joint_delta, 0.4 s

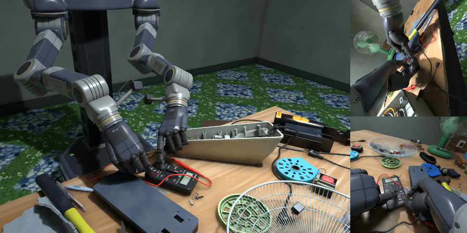R joints 23 72 -58 41 59 -51 29, 759 -192 38, 12 40 -91, 98 -20 4, 0, tips 14 40 124, 16 54 125, 6 45 62, -10 43 56, -22 42 51. L joints -30 74 49 25 -17 -44 -64, 746 -94 24, 41 2 -91, -51 83 -21, 0, tips 32 -78 94, 29 -109 122, 5 -40 64, -10 -38 59, -22 -38 55. Torso joints 332. Camera 1228 -463 468, -71 53 -46, 58 81 4

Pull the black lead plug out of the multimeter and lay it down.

R496511506495504492498500t507529486i506472485m500500500r500500500l500500500 L513506481449457498532500t501500501i503527505m500500501r500500500l500501500
